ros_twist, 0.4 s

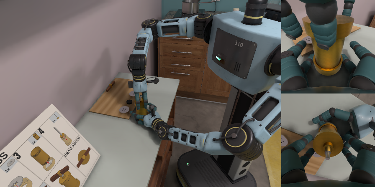R 439 -180 101, 0 1 -100, 25 97 1, 67, tips 18 -42 131, 19 42 131, -19 42 131, -19 -42 131. L 439 -182 31, 17 -97 -18, -98 -18 0, 95, tips 19 55 131, 19 -56 131, -19 -38 134, -19 38 133. Base. Camera 672 512 694, -26 -76 -60, -93 36 -6

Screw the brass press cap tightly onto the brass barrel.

right_twist: {linear: {x: 0.001, y: -0.001, z: -0.002}, angular: {x: -0.01, y: -0.02, z: 2.15}}
right_gripper: {position: 0.067}
right_thumb: {thumb_x: 0.000, thumb_y: 0.000, thumb_z: 0.000}
right_index: {index_x: 0.000, index_y: 0.000, index_z: 0.000}
right_middle: {middle_x: 0.000, middle_y: 0.000, middle_z: 0.000}
right_ring: {ring_x: 0.000, ring_y: 0.000, ring_z: 0.000}
left_twist: {linear: {x: 0.000, y: 0.000, z: 0.000}, angular: {x: 0.00, y: 0.00, z: 0.00}}
left_gripper: {position: 0.095}
left_thumb: {thumb_x: 0.000, thumb_y: 0.000, thumb_z: 0.000}
left_index: {index_x: 0.000, index_y: 0.000, index_z: 0.000}
left_middle: {middle_x: 0.000, middle_y: 0.000, middle_z: 0.000}
left_ring: {ring_x: 0.000, ring_y: 0.000, ring_z: 0.000}
cmd_vel: {linear: {x: 0.000, y: 0.000}, angular: {z: 0.000}}
